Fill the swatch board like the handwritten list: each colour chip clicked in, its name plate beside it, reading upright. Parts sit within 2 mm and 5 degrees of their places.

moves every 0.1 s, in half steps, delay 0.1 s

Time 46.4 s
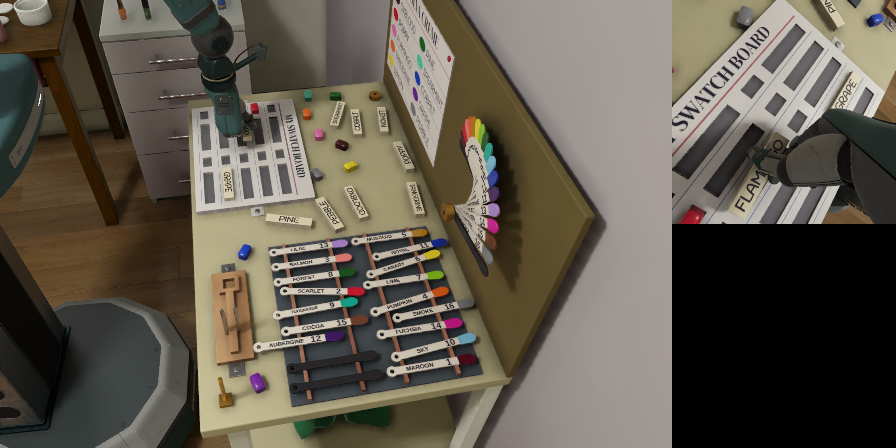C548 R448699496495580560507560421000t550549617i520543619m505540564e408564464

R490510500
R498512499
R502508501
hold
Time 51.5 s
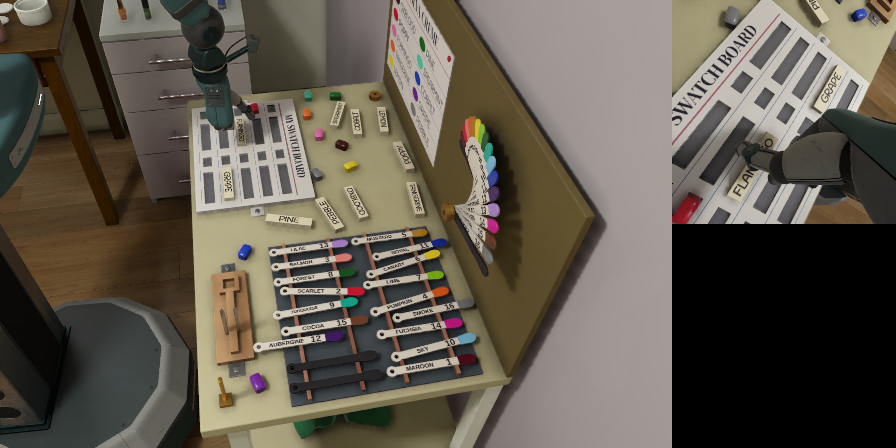C548 R446695497497580560504560420000t563542615i520542619m505540564e405560463

B540500500
B550500500
B551500500
B544500500
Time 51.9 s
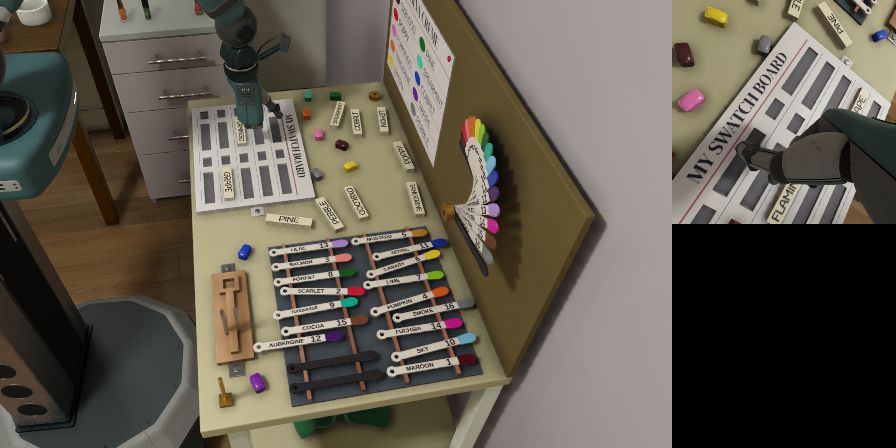C548 R466695499497580560503560420000t563542615i520542619m505540564e425560466

B531500500
B514500500
hold
hold
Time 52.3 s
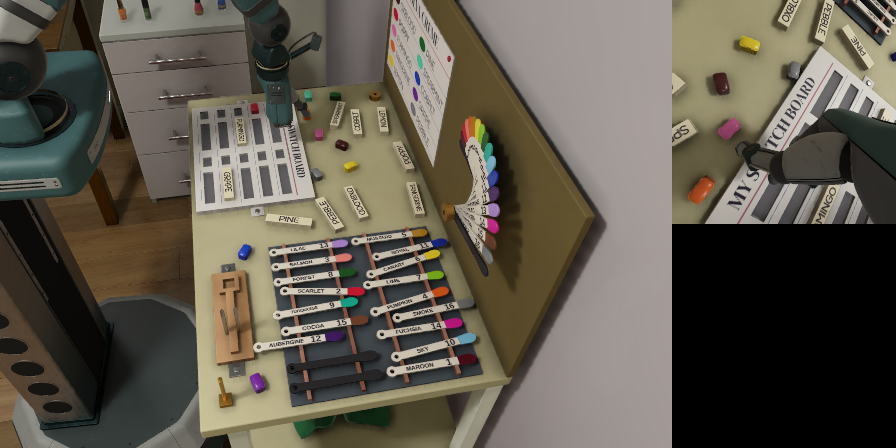C548 R474695500497580560503560420000t563542615i520542619m505540564e433560466

hold
hold
hold
hold
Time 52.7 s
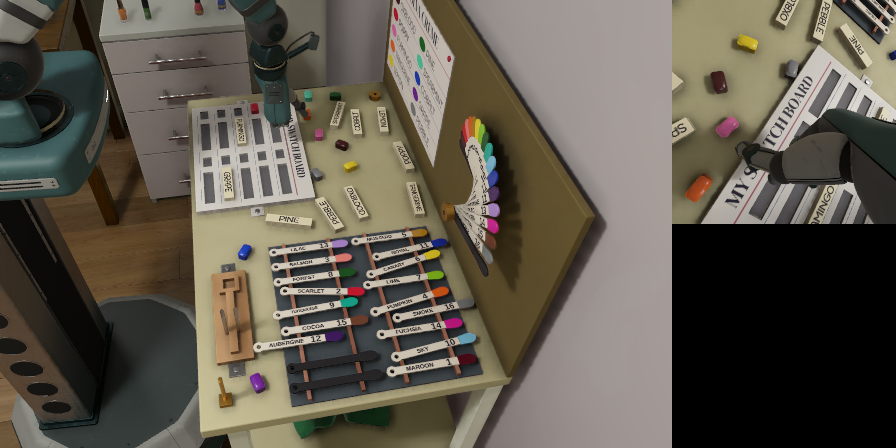C548 R474695500497580560503560420000t563542615i520542619m505540564e432560466

hold
hold
R505500504500490500500
R510500510500478500500
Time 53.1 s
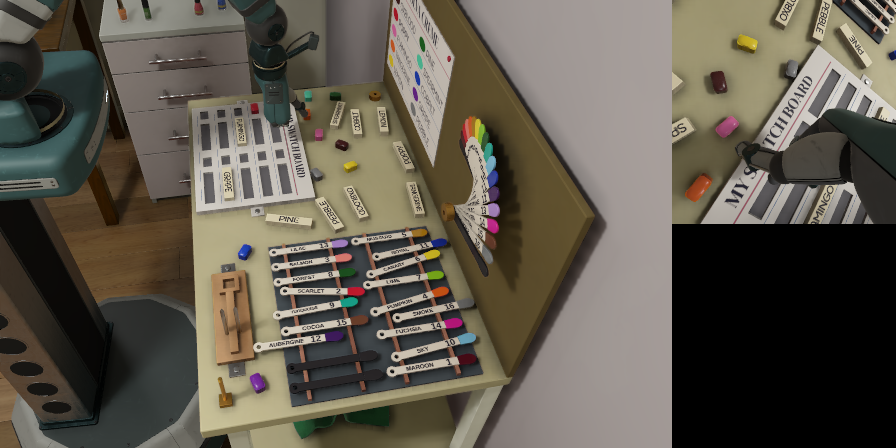C548 R474695500497580560504560420000t563542615i520542619m505540564e432560466

R518500519500460500500
R526500528500444500500
R533500536500430500500
R539500541500424500500
